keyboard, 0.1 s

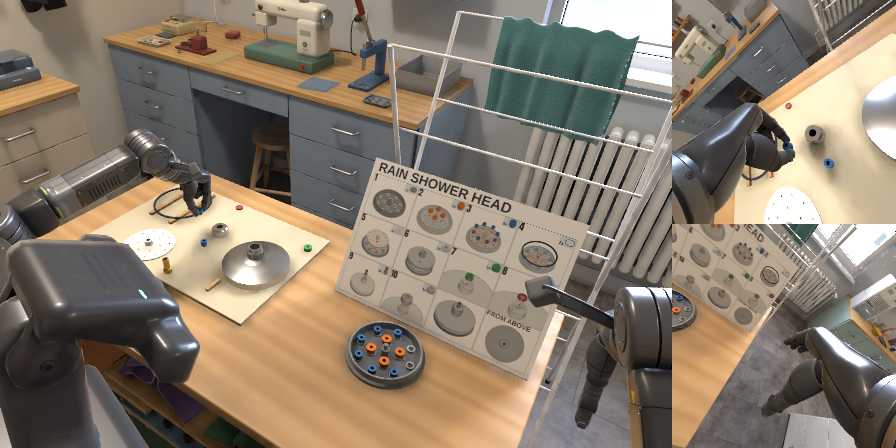R 329 493 374, 0 100 0, 55 0 84, 96, tips 15 -12 123, 21 106 124, 4 106 125, -13 107 122, -28 104 102. L -304 667 977, 0 100 0, -46 0 -89, 3, tips 15 -33 125, 16 -59 126, 7 -44 69, -10 -40 62, -21 -40 56. Base. Camera 748, 2 58 81, 100 -3 0

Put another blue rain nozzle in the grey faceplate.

L> d21 r5 s17 x3
